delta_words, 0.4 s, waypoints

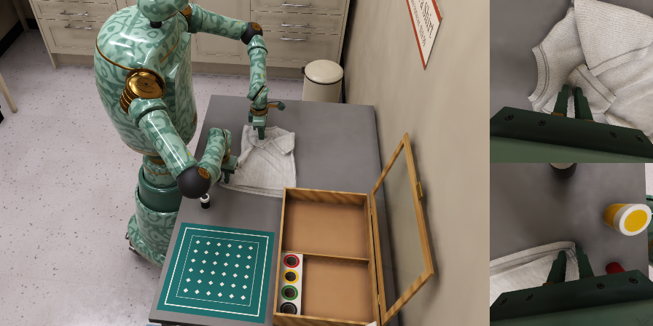R -93 1245 1116, 2 100 6, -95 0 32, 21. L 54 1244 1353, 7 100 -1, -11 0 -99, 13. Base. Camera 1261, -1 72 69, 100 1 0

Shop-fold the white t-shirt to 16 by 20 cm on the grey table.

R right 8 down 2 near 3 close 12 L down 2 near 5 tipaway 0 close 6 B500500500
